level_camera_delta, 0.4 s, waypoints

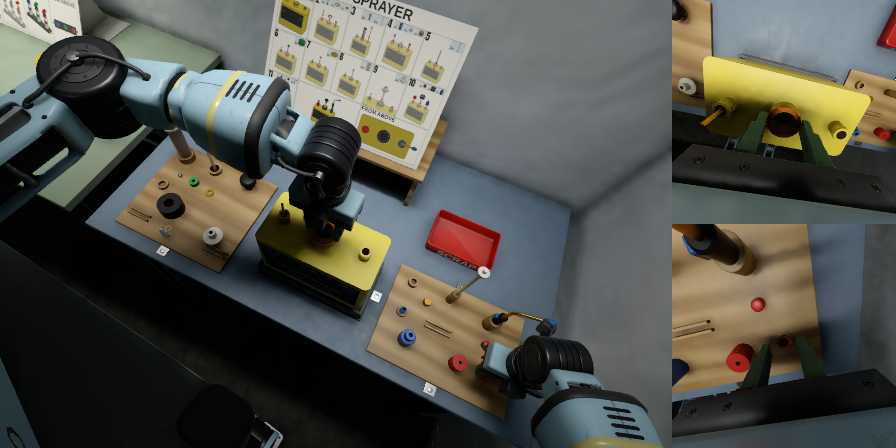R 358 741 60, 0 100 -1, 90 0 -43, 35. L 12 564 291, 0 100 -1, 90 0 -43, 45. Base. Camera 769, 5 88 47, 100 -6 0

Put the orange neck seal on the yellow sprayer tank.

R501514500501499500500 L500500500500499500497 B500499500
